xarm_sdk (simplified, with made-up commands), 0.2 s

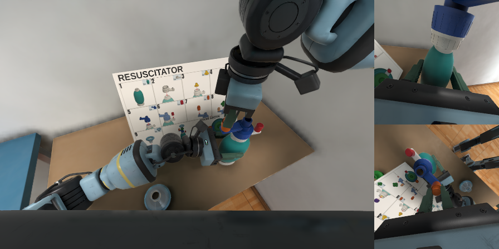R 402 -96 282, 1 1 -100, -97 25 -1, 20. L 416 -156 124, 13 -98 -17, -99 -13 0, 62. Base. Camera 191 1 542, 59 0 -80, 0 -100 0
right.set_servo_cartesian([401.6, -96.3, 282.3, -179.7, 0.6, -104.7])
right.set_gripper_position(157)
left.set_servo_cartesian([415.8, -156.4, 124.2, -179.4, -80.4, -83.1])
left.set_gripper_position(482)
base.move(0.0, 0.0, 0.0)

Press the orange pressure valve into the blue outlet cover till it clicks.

right.set_servo_cartesian([404.7, -97.5, 281.5, -179.7, 0.5, -104.7])
right.set_gripper_position(93)
left.set_servo_cartesian([417.9, -157.3, 123.2, -179.6, -80.4, -82.9])
left.set_gripper_position(457)
base.move(-0.1, -0.1, 0.0)
